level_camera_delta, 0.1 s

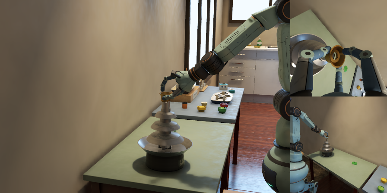R 90 320 1534, -72 58 38, 15 -41 90, 38, tips 0 -30 146, 18 10 143, -27 16 146. Base. Camera 650, 0 21 98, 100 0 0

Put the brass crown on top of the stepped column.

R500508500500500500485t500507498i500500500m507491497 B500500500
